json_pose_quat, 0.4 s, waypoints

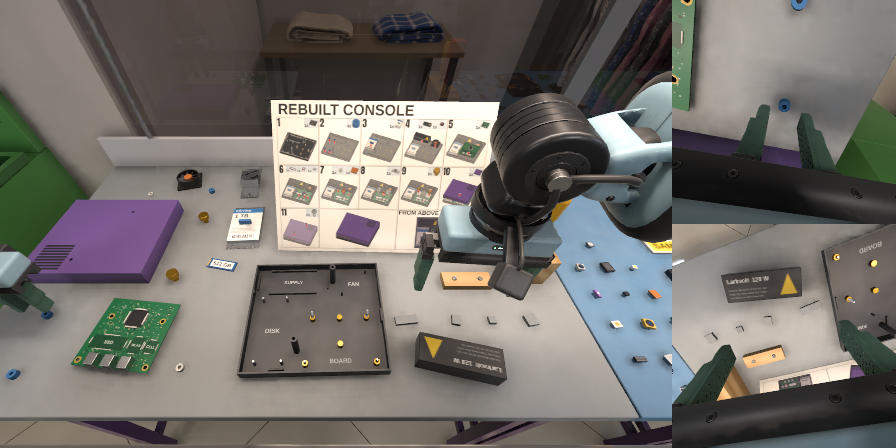R 377 -172 171, 0 -1 -100, 8 100 -1, 110. L 412 526 43, 0 0 -100, 0 100 0, 31. Base. Head 0 47. Camera 161 0 523, 68 0 -74, 0 -100 0
{"right": {"position": [0.377, -0.172, 0.171], "rotation": [0.001, -0.041, -0.999, 0.003], "gripper": 0.110}, "left": {"position": [0.412, 0.526, 0.043], "rotation": [0.001, -0.001, 1.000, -0.001], "gripper": 0.031}, "base": [0.000, 0.000, 0.000], "head": [0.001, 0.829]}

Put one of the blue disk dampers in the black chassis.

{"left": {"position": [0.411, 0.526, 0.014]}}
